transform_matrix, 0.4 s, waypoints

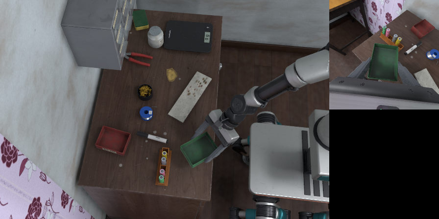R 522 116 84, 45 33 -83, 59 -80 0, 90. Camera 578 608 1425, 7 -43 -90, -99 -12 -2
matrix: 0.667 0.594 0.450 0.522 0.494 -0.804 0.329 0.116 0.557 0.003 -0.830 0.084; gripper: 0.090

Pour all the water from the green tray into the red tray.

matrix: 0.675 0.580 0.456 0.567 0.483 -0.814 0.322 0.098 0.558 0.003 -0.830 0.130; gripper: 0.084
